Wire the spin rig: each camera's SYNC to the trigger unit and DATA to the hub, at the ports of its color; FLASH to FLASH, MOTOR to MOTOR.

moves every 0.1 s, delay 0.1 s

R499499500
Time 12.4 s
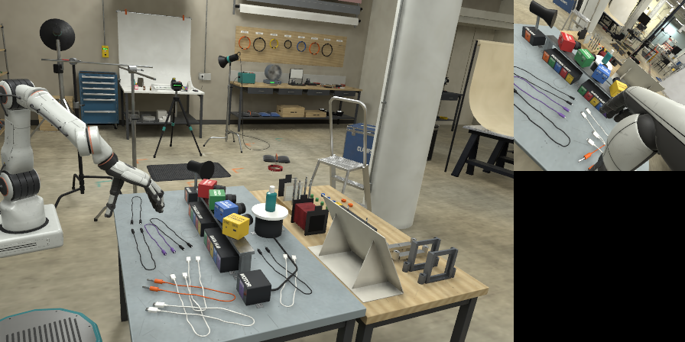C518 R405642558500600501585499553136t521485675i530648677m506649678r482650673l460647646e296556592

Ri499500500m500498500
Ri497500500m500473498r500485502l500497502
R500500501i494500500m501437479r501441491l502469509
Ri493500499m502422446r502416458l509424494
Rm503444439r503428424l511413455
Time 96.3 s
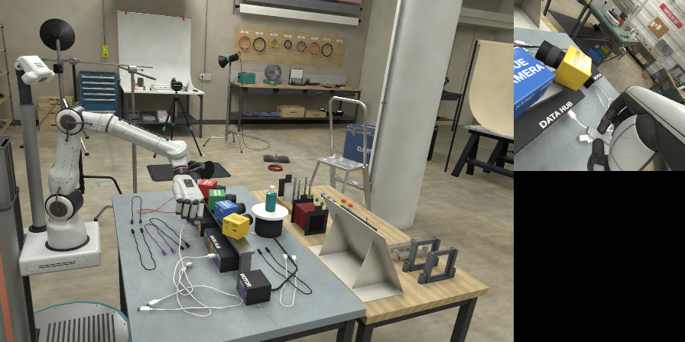C518 R453671595493599490556496417002t524549654i526582657m509564591r486560581l469559573e335582618

R530495524498501500500t504526486i505475485m500500499r499501499l500501500
R527497522498501500500l500501499
R523498518
R517499513
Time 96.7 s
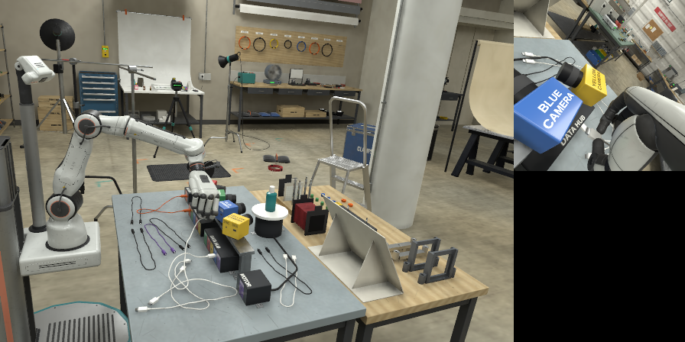C518 R465669604492599487554494416002t524550655i527581657m509564590r485561580l469559572e348586622

R508499507
hold
hold
hold
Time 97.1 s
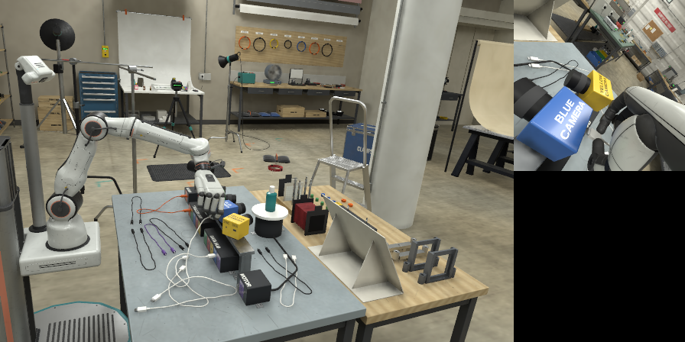C518 R468669606492599487554494416002t524550655i527581657m509564590r485561580l469559572e351587622

hold
hold
R499498499
hold
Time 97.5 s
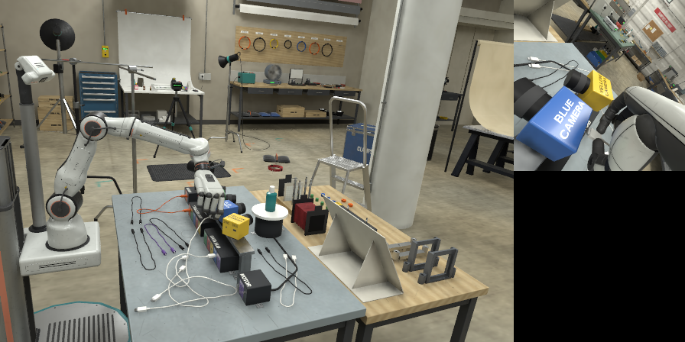C518 R468669606492599488554494416002t524550655i527581657m509564590r485561580l469559572e350587622

hold
hold
R500499500499501499500
R501499501498503498500
R502499502498504498500
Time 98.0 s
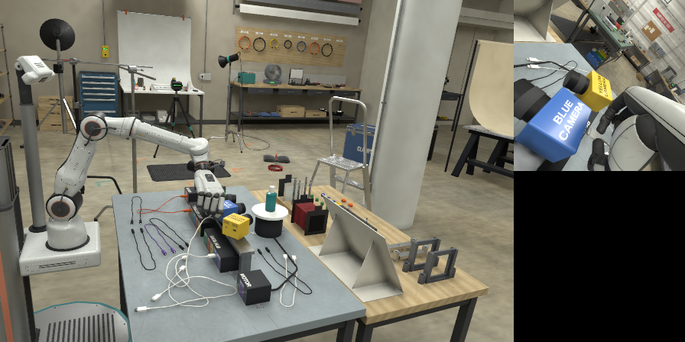C518 R468669606493599486552492415002t524550655i527581657m509564590r485561580l469559572e351587623

R502499502499504499500
R503499503499503499500
R504499503
R503499503
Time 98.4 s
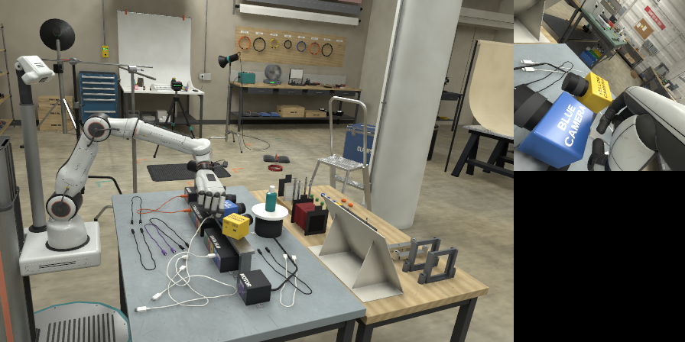C518 R470669607494599485549490413002t524550655i527581657m509564590r485561580l469559572e354588624

hold
hold
hold
R500499501
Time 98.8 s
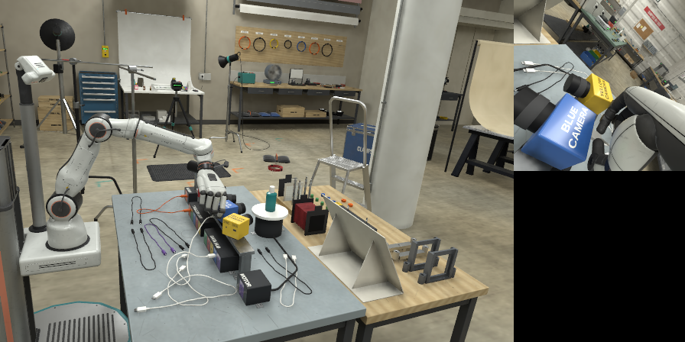C518 R470669607494599485549490413002t524550655i527581657m509564590r485561580l469559572e354588624

R502499502
R503499503
R503499503500500499500
R503498504501500498500t505526486i504475484
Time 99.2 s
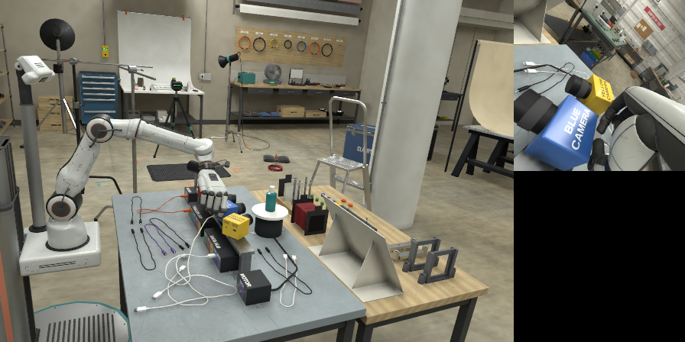C518 R472669608495599485549489413001t524550655i527582657m509564590r485561580l469559572e355589624

R503498504501499497500
hold
hold
hold
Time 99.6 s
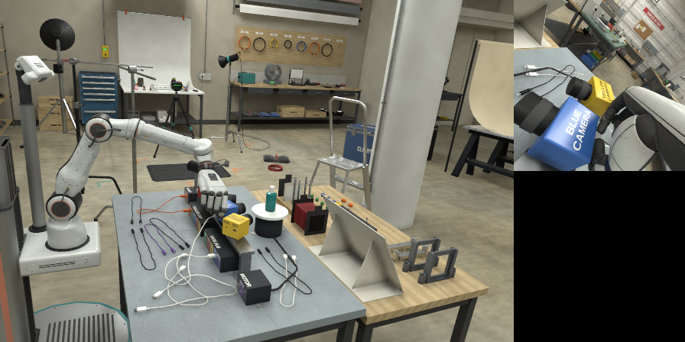C518 R472669609497599486549489413001t523550655i527582658m509564590r485561580l469559572e354589624

hold
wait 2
R501499504500499499500
R502499505500499497500
R503498506501499496500
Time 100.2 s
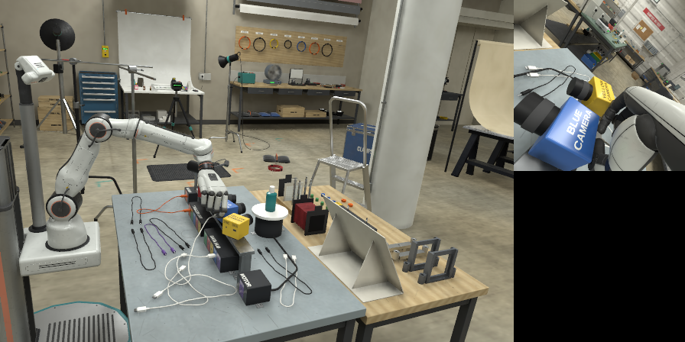C518 R473669609499599486549488414001t523550655i527582658m509564590r485561580l469559572e354588624

R503498507501499497500
R504498507500499497500
R505499508500498497500t508525486i505474482
Rt506525486i505474483
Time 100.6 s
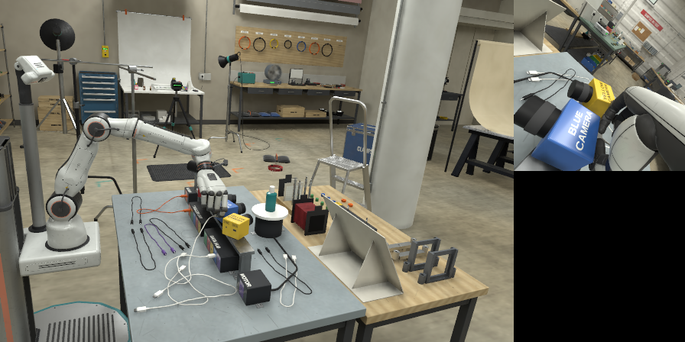C518 R473669610503599486549487414001t522551655i526582658m509564590r485561580l469559572e352588624

hold
hold
R500499502
R497499498
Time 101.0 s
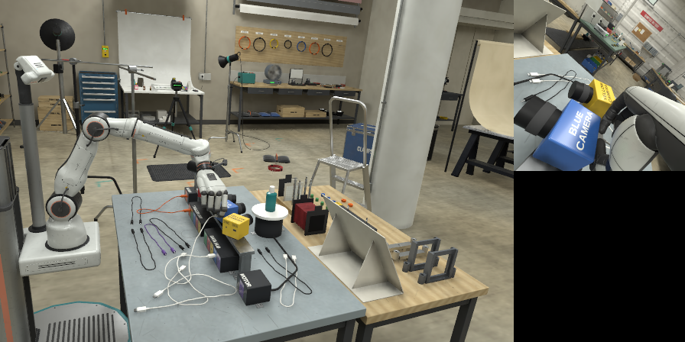C518 R474669610504599487549486414001t522551655i525583658m509564590r485561580l469559572e352587624

R497499497
R497499498500500500500
hold
hold
Rt502514493i503486492
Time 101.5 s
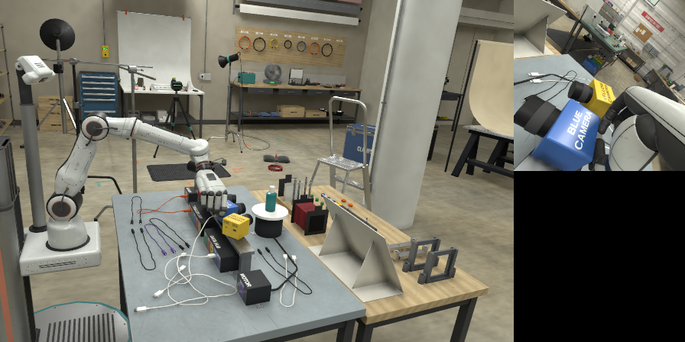C518 R473669610504599487550487414001t523550655i525582658m509564590r485561580l469559572e351587624

Rt499500500i500499500
Rt500499500i500501500
Rt500498500i500502500
Rt500498500i500502500
Rt500497500i500503500
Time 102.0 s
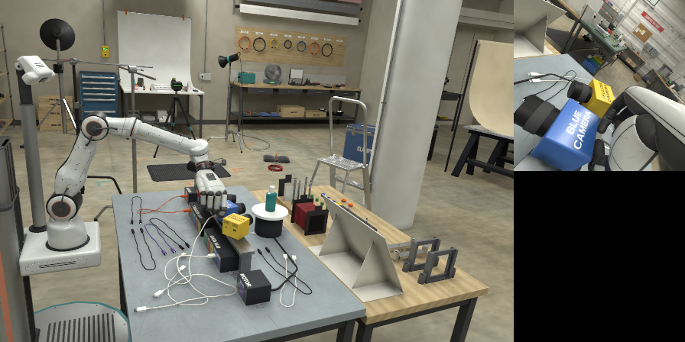C518 R473669609504599487550487414005t523548655i525585658m509564590r485561580l469559572e351587623

Rt500492500i498509499m500499506r500499502l501497503
Rt501494500i499508499m500498510r501495505l500498504
Ri499504499m500498511r500497509l501497508
R499499500i500500499m499500508r500499505l500500505
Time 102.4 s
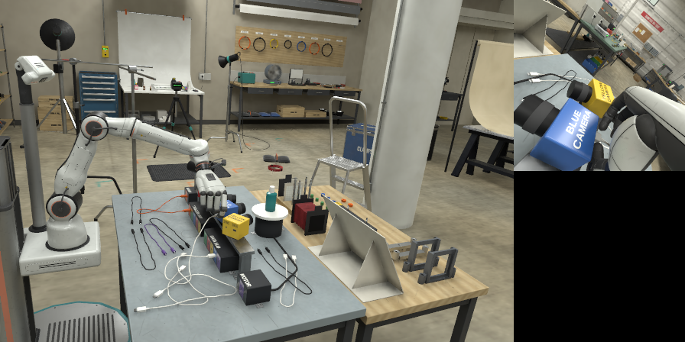C518 R473669609504599487550486414014t523542655i524593657m509561599r486557585l469557577e351587623

Rm499500506r500500503l501499503
Rt501500500r500500503l501500502
Rl501500502
Rr500500503l501500502
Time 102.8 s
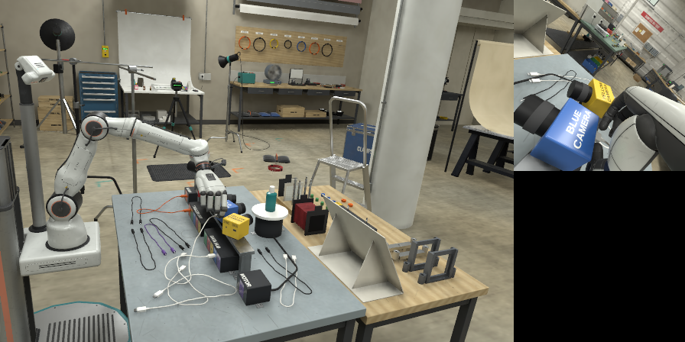C518 R473669609504599487550486414014t524541655i524592657m508561604r486557590l469556581e351587624

R498495499m500501501r500500503l500500503
R497487499r500500503
R492480495
R486476489l501499501
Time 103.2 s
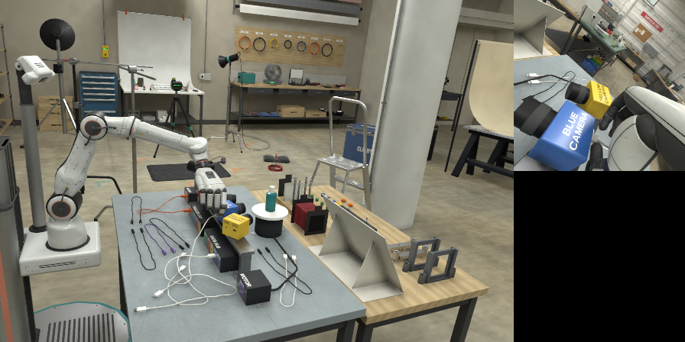C518 R471664609504599487550486414014t524541655i524592657m509562605r486557593l469556584e348586623

R483477486
R485482488
R490489492
R495495496
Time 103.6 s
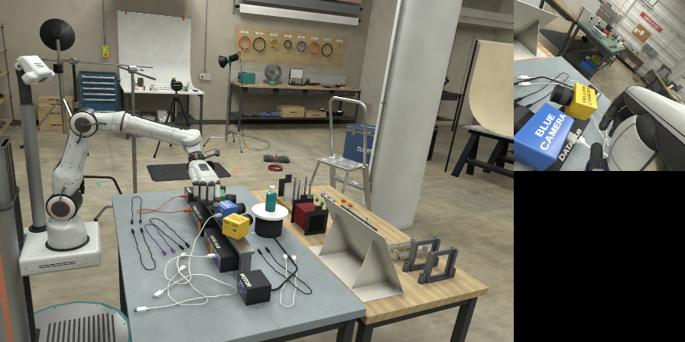C518 R465657604505599487550486414014t524541655i524592657m509562605r486557594l470555585e341583621

hold
hold
hold
R499499500
R498499502 B500497500
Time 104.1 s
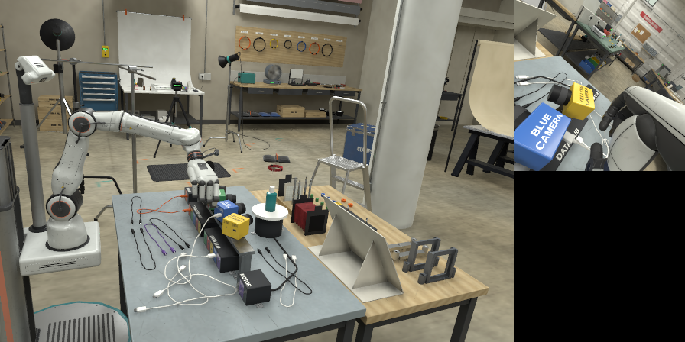C518 R465656604504599487550487414014t524541655i524592657m509562605r486557594l470555585e341583621

R497499505 B500494500
R496499507 B500491500
R495499509 B500490500
R494499511 B500488500
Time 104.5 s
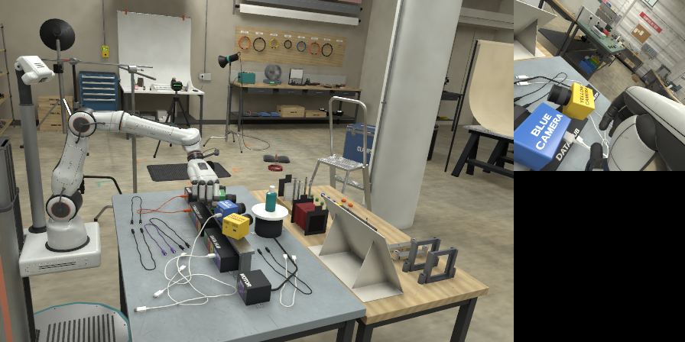C518 R465656604504599487550486414014t524541655i524592657m509562605r486557594l470555585e341583618

R493499512 B500486500
R493499512 B500485500
R494500512 B500486500
R494500513 B500486500
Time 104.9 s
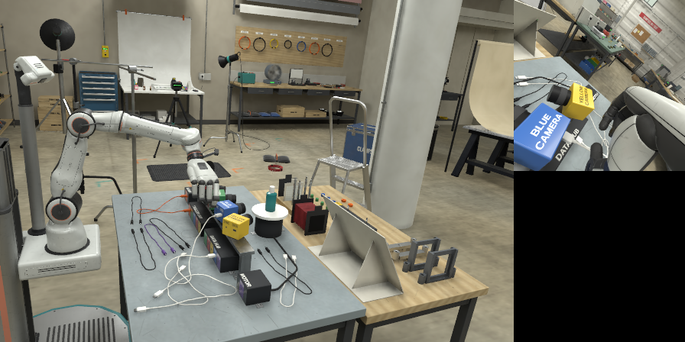C518 R465656604505599487550486414014t524541655i524592657m509562605r486557594l470555585e342583613

R494500511 B500488500
R494499509 B500489500
R495499507 B500491500
R497499505 B500493500
